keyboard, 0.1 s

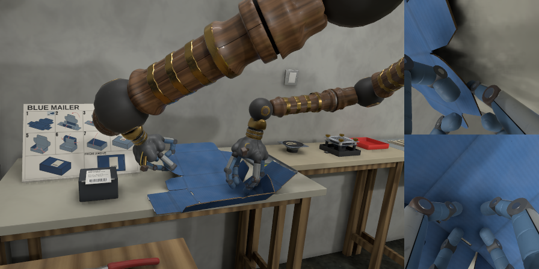R 165 430 1000, -17 98 -6, -38 0 93, 50, tips 0 -35 179, 34 0 179, 0 35 179, -35 0 179. L -122 417 1110, 47 74 48, -56 67 -49, 15, tips 0 1 179, 34 0 132, 0 -34 132, -34 0 132. Base. Camera 457, 1 24 97, 100 -5 0

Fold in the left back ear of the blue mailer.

L> r8 s4 i1 e2 x1
